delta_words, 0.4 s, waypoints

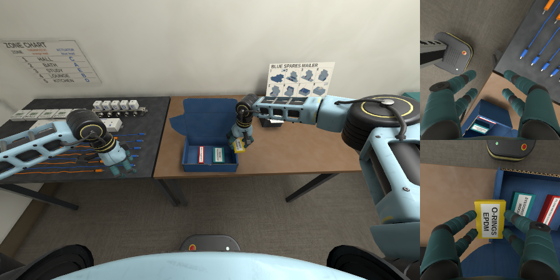R 136 534 399, 1 100 0, -99 1 -12, 44, tips 19 -29 131, 19 31 131, -19 30 131, -19 -30 131. L -315 480 249, 0 100 -1, -50 0 87, 45, tips 19 30 131, 19 -31 131, -19 -31 131, -19 31 131. Base. Head 0 52. Camera 1472, 0 79 62, 100 0 0

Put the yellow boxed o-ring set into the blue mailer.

R left 92 up 12 near 1 cw 7 tipleft 1 close 15t500512497i500481495m500481495r500520495 L left 1i500500500m500499500r500500500 B500500500
